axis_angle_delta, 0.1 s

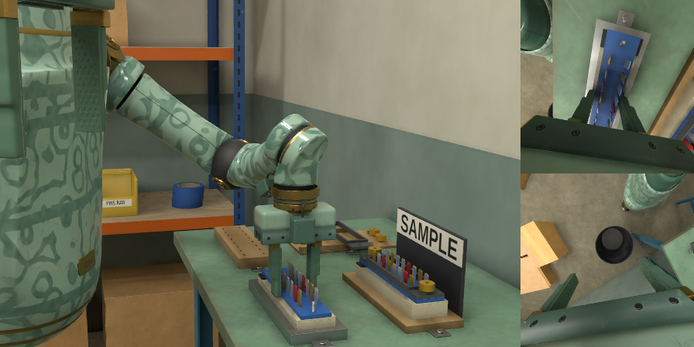R 340 -483 337, 0 0 -100, 0 100 0, 110. L 448 57 40, 0 0 -100, 92 39 0, 43. Base. Camera 528 -878 384, -14 97 -18, 99 14 1

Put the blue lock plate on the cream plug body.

right position: 0.0 0.0 0.0
left position: -0.1 0.0 -0.2; rotation: 0.17 -0.98 -0.03 0.1; gripper: 3.3
